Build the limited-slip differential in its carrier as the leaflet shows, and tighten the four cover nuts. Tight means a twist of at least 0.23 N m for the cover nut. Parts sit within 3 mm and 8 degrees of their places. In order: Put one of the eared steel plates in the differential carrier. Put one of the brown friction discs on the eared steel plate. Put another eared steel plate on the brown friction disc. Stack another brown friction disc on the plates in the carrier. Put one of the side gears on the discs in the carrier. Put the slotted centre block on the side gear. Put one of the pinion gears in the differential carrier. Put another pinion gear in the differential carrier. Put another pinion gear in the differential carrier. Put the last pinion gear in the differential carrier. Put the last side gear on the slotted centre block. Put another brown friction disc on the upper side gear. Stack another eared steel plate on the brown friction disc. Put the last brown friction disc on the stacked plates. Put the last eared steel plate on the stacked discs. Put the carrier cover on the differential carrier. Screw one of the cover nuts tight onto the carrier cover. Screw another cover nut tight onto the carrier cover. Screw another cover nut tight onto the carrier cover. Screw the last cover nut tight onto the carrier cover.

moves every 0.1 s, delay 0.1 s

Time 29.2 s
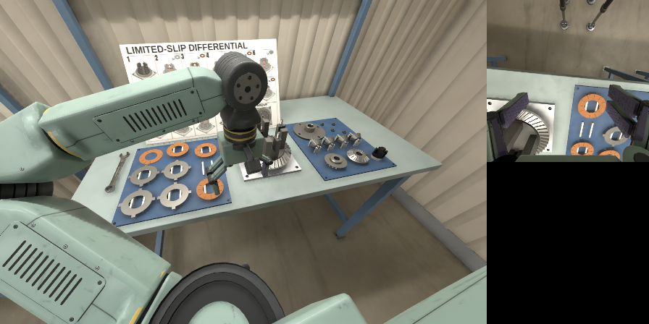C545 R498582319500600500405500468120e418541282 E481545

hold
R500492500
R500480500
R500474500
R500476500
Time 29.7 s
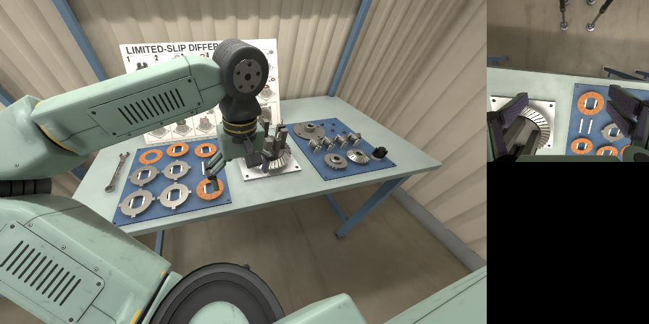C545 R498577319500600500405500468120e419539282 E481545

R500483500
hold
R500499500
hold
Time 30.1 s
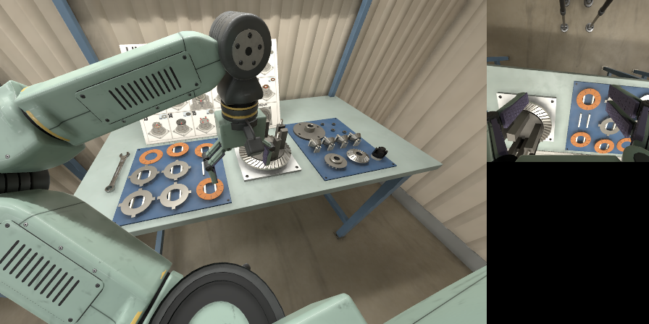C545 R498571319500600500405500468120e421537282 E481545

hold
B501498500
B504494499
B508487497
B513480495
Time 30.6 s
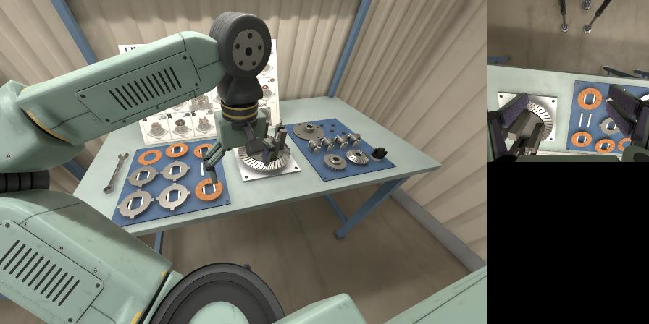C545 R498571319500600500405500468120e420537281 E481545

B517475494
B520470493
B522466492
B525461491
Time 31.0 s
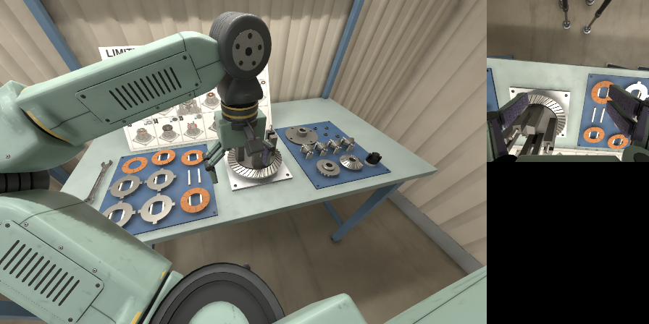C545 R498571319500600500405500468120e419537280 E481545

B526460490
R500500500 B527459490
B527459490
B526460491
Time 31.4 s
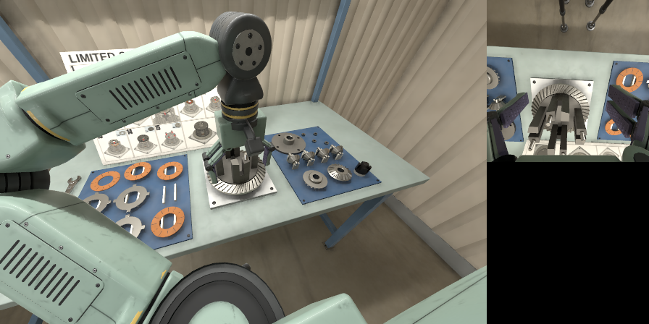C545 R498571319500600500405500468120e419537279 E481545

B526460491
B523463492
B521467492
B518473493
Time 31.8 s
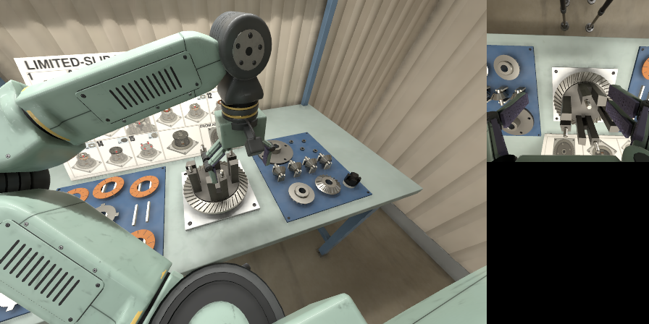C545 R498571319500600500405500468120e419537280 E481545

B515478495
B511484496
B507489497
hold
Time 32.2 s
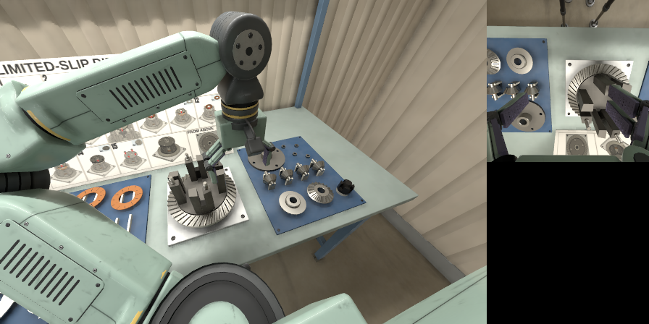C545 R498571319500600500405500468120e421537282 E481545

hold
hold
hold
hold
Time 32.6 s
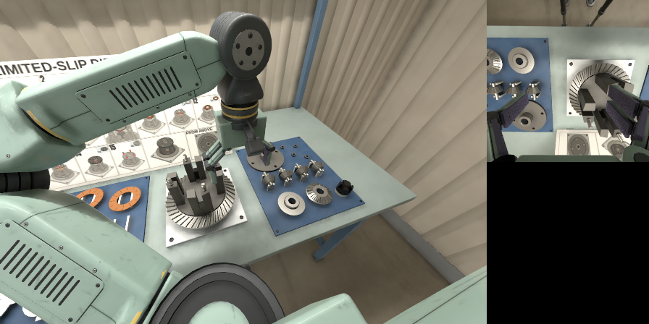C545 R498571319500600500405500468120e421537282 E481545

E503501
E521506
E547513
E569520
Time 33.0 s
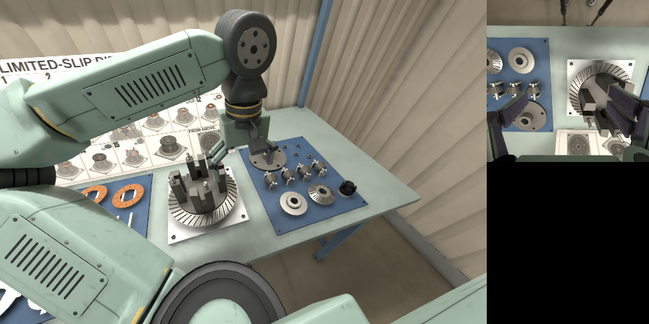C546 R502571319500600500404500471120e423537285 E483545

E572520
E553515
hold
hold
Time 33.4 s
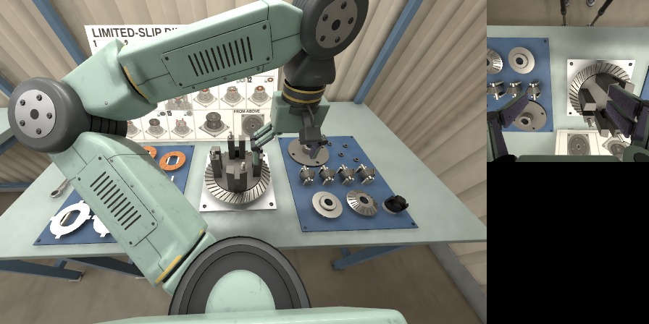C550 R524570317500600500400500496120e438535304 E498549

hold
hold
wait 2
R488495502500497500460
R474490505500494500460
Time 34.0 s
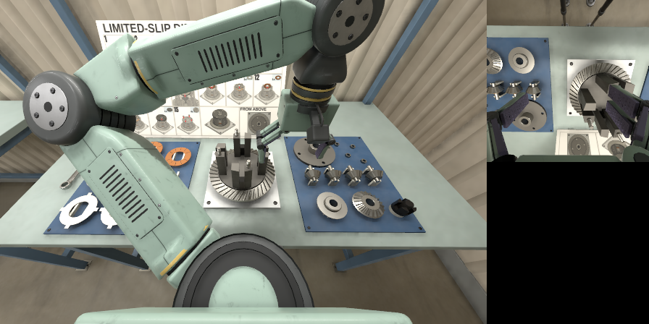C550 R527570316500600500400500500120e441535306 E500550

R458492507500492500460
R446497509500490500460e465512460
R438500511500488500460e463508446
R435500511500488501460e469502439
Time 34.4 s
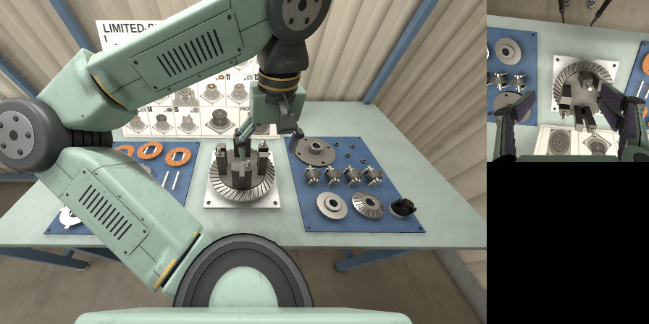C550 R514567318501600500400501491103e430540295 E500550

R435500511500488501460e478496436
R434501511500487501465e484495439
R435502511500487501500e490496447
R435506512500488501500e492503458
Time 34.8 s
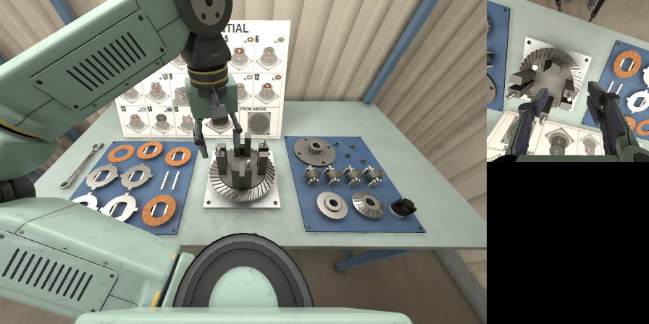C550 R483567324501600500404501471062e419540269 E500550

R436515512500488501500e496501462
R439524511500488501500e496504468
R441530510500487501500e494512476
R443533510501487501500e493519484
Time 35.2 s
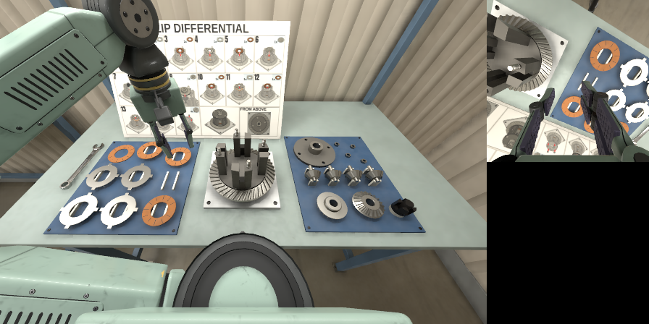C550 R455573328501600499411500454045e416542253 E500550

R443535511501487501500e494519488
R445535511500488501500e499505488
R450532509500489502500e500501492
R455528508501490502500e498506496
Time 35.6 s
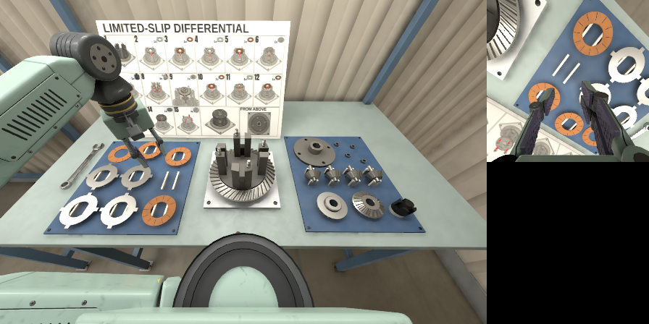C550 R432587333502600499421501438045e414548247 E500550

R466521506501493501500
R475516505
R488509503500499501500
hold
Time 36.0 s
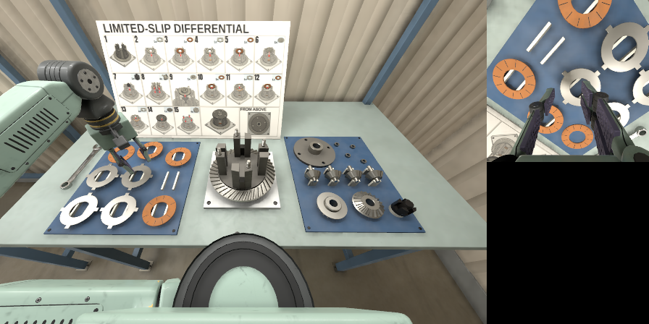C550 R416597335501600500428500430045e413551246 E500550

R500500501
hold
R500501501
R500507501
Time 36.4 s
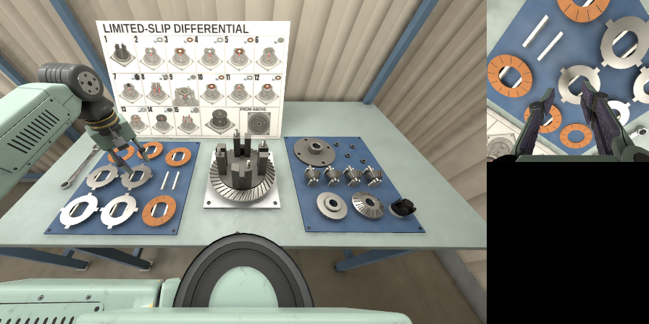C550 R415598336500600500429500430045e413552247 E500550

R500513501
R500517502501500500500
R500518502
R499515500
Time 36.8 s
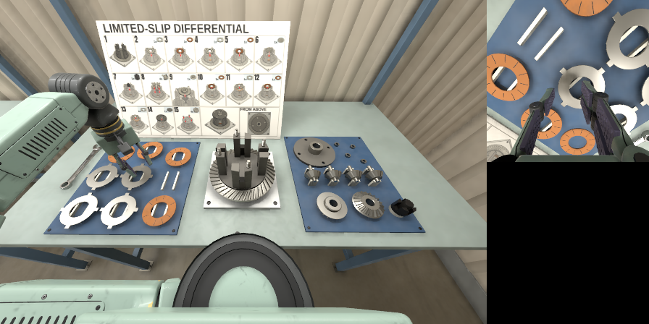C550 R415602336500600500428500430045e412554247 E500550

R500511500
R500506500
R500503500
hold
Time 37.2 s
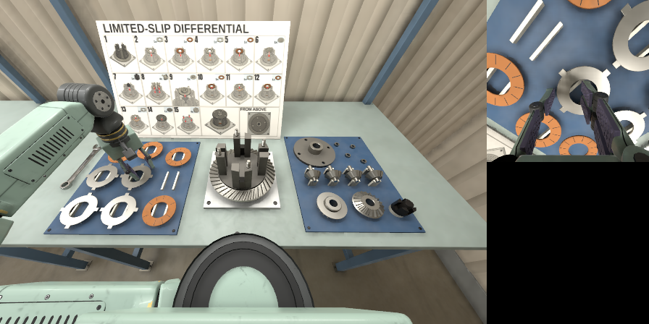C550 R415608336500600500429500430045e412557246 E500550

hold
R500500500500500500486
hold
hold
hold
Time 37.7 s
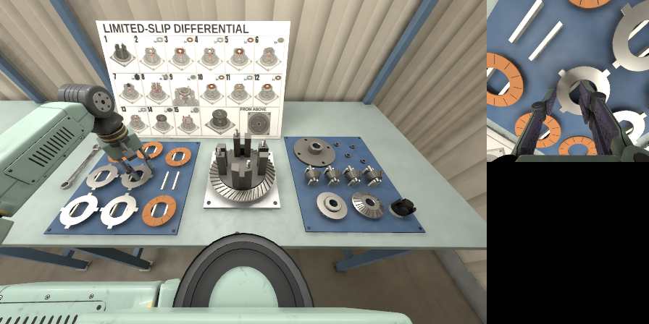C550 R415608336500600500428500430037e412557246 E500550

hold
hold
R500500500500500500493
R500497500500500500504
R500493500
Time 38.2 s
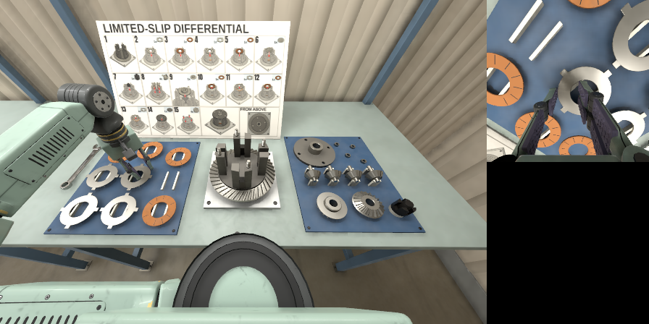C550 R415608336500600500428500430035e412557246 E500550

R500486500
R500483500
R500487501
R500495500
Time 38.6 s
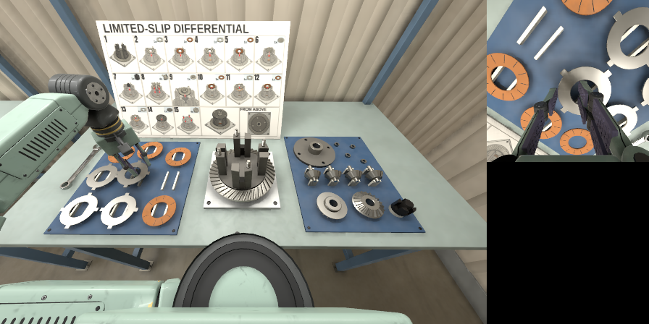C550 R415602336500600501428500430035e412554246 E500550

hold
hold
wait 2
R510492500
R522483501
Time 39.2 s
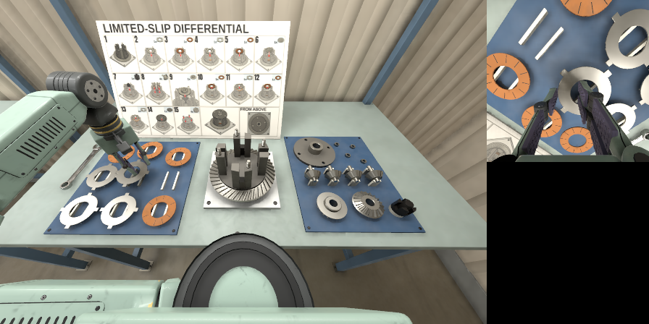C550 R415602336500600501428500430035e412554247 E500550

R532474501
R539469501
R544465501
R546464501e510474511
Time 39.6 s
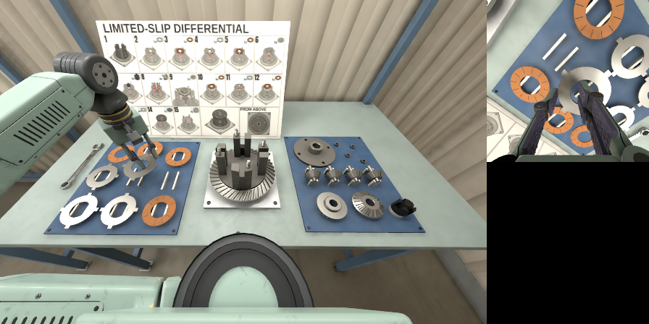C550 R428592337499600501429500430035e414548248 E500550

R548463501499499499500e508481516
R549463501e505489522
R549467501e504494527
R553470501500500500500e504497532
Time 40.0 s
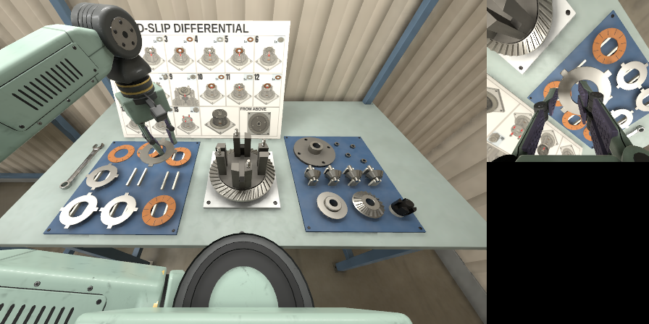C550 R447576337500600500429500429035e417539255 E500550

R557479501e507496535
R557489501e509495535
R559495501
R561498501
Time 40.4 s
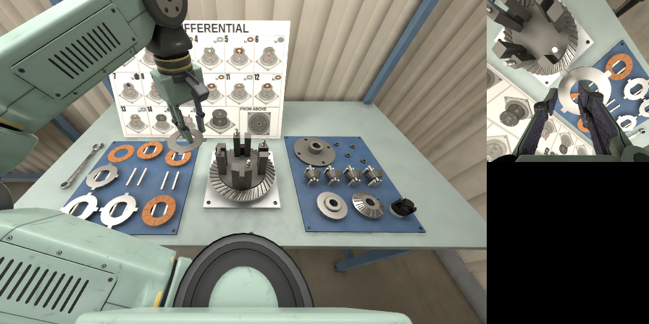C550 R471567337499600500429500429035e420537269 E500550

R560500501
R558502501e520489535
R544508502500499499500e514502534
R530514502e507507524
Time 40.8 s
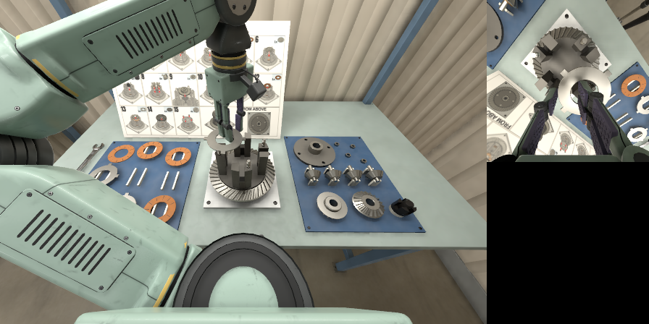C550 R496567337499600500429499429035e429531283 E500550

R515515501
R505512500
R500507500
hold
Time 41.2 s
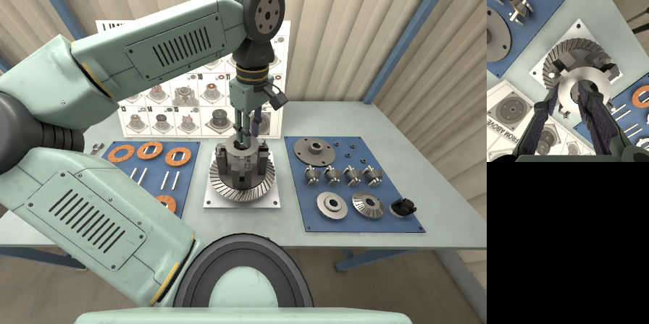C550 R504572338500600500430500429035e431533290 E500550

R500500500
hold
R500501500
R500505500
R500511500
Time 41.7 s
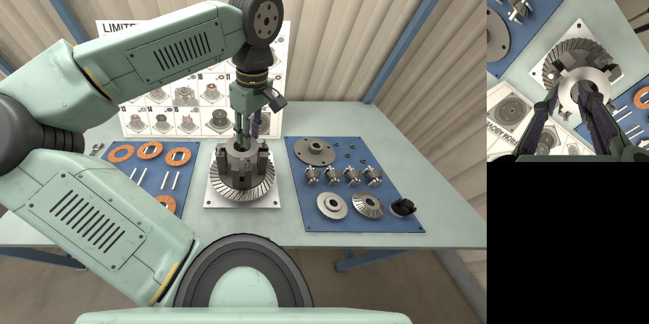C550 R504573338500600500430500429035e430533290 E500550

R500518500
R500524500
R500528500
R500530500
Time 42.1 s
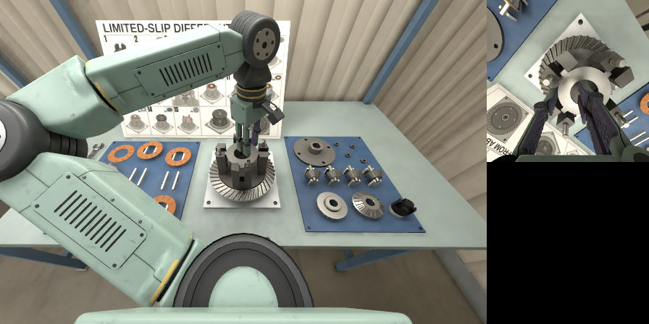C550 R504582338500600500430500429035e429536291 E500550

R500529500
R500526500
R500520500
R500515500e498503500
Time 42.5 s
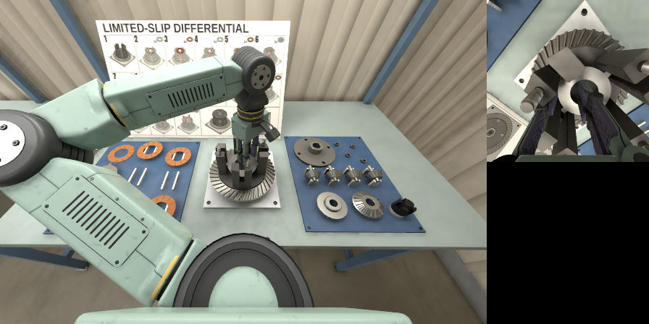C550 R504594338500600500430500429035e427541292 E500550

R500509500
R500505500
hold
hold
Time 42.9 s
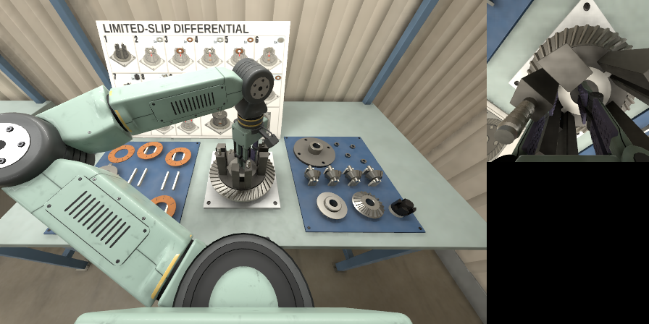C550 R504598338500600500430500429035e426543292 E500550

hold
hold
R500500500500501500510
R500500500500501500508
R500500500500500500500
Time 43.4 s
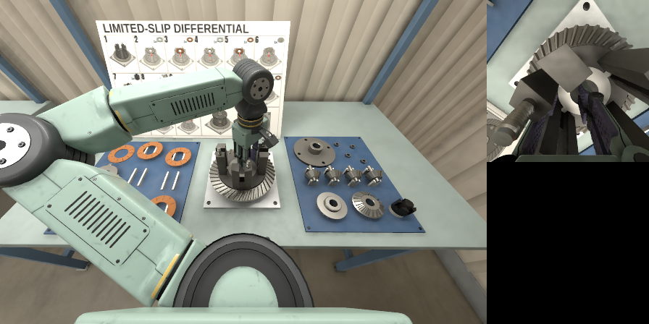C550 R504598338500600500429500429037e426543292 E500550

hold
hold
hold
R500486500
R500470500
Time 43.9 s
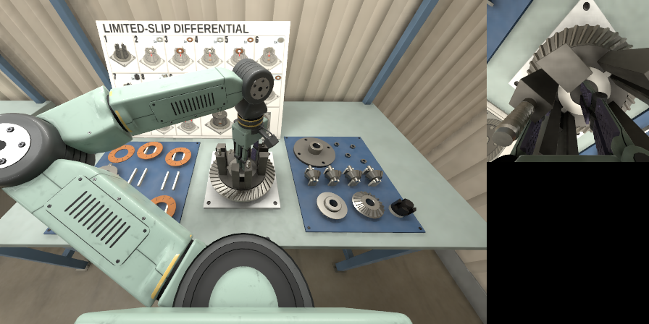C550 R504598338500600500430500429043e426543292 E500550

R500455500
R498447500
R492444503
R482447506500500500503e505483490
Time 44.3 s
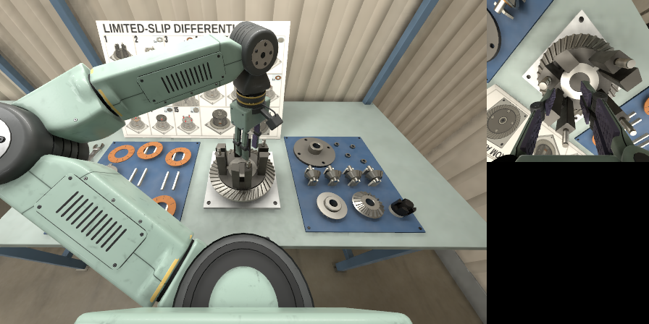C550 R504581338500600501430500429043e429537290 E500550

R464468512e495497486
R447490518e486512485
R438502522e483519486
R437507522e484520487
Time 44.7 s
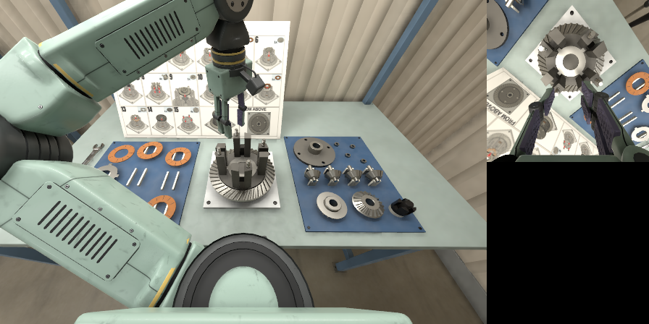C550 R490566343500600501429501429046e427535285 E500550

R442518520500501501500e487516485
R446531519e489510481
R453541517e489514485
R458546514
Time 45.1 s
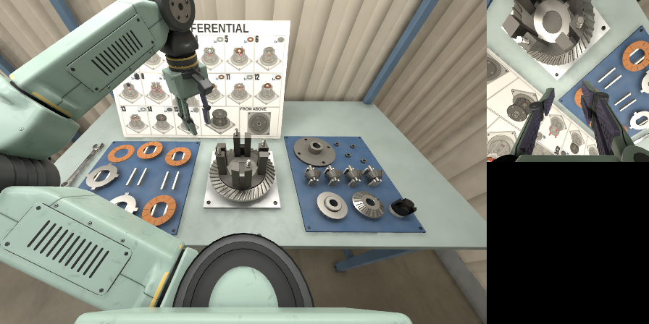C550 R465573351501600500429501430046e421542279 E500550

R461547513
R468540511e493515493
R475532509e497502492
R483522506e499499495
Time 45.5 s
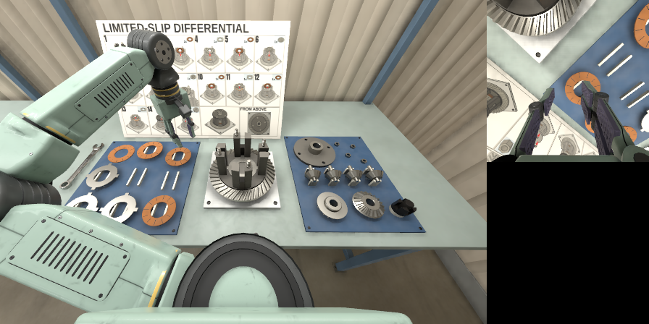C550 R449591357501600500429500430046e416551275 E500550

R491512503e499501498
R497504501e499502499
Re500499500
R500500500
